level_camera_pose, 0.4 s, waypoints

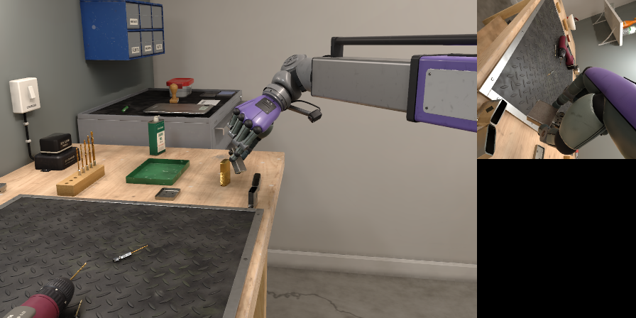R -2 259 907, -54 84 6, -34 -15 -93, 13, tips 19 22 122, 15 67 123, 7 33 70, -8 29 64, -17 31 56. Camera 368, 0 28 96, 100 0 0
R500565477446584506466485407013t500500500i500500500m500500500r500500500l500500500

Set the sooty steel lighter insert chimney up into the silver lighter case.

R506564479441581504474486404000t500523493i504476493r500500499l501500501
